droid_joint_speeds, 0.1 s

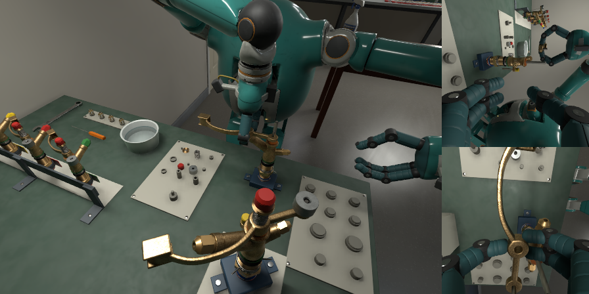R joints 142 27 -98 72 -54 82 61, 489 82 199, -1 1 -100, -99 -11 1, 16, tips 0 -16 129, 12 16 131, -12 17 131. L joints 46 94 -27 84 -15 85 -98, 450 332 200, -3 -94 -34, -9 -34 94, 30, tips 0 24 145, 12 -23 146, -12 -23 146. Torso joints 413. Base. Camera 881 174 537, -67 -27 -69, -39 92 2

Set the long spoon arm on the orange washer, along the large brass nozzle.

[0.25, -0.34, 0.15, -0.35, 0.19, 0.27, 0.25, 0.99, 0.000, 0.000, 0.000, 0.000, 0.000, 0.000, 0.000, 0.000, 0.000, 0.00, 0.00, 0.00, 0.00, 0.00, 0.00, 0.00, 0.76, 0.000, 0.000, 0.000, 0.000, 0.000, 0.000, 0.000, 0.000, 0.000, 0.000, 0.000, 0.000, 0.00]
